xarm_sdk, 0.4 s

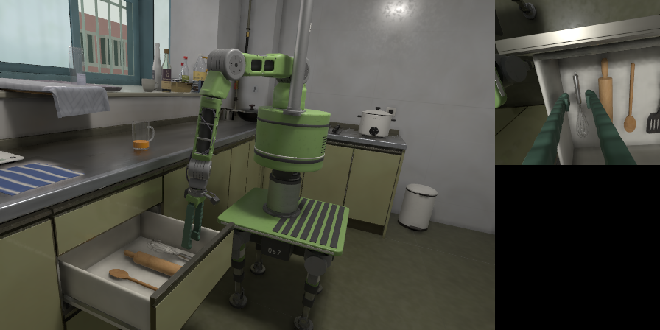R 291 464 112, 13 -6 -99, -1 100 -6, 44. Camera -271 1359 739, 35 -90 -27, -92 -38 8
arm.set_servo_cartesian([290.9, 463.7, 112.3, -176.3, 7.3, -178.8])
arm.set_gripper_position(269)

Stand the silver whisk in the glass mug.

arm.set_servo_cartesian([293.9, 462.2, 93.3, -176.0, 8.0, -178.9])
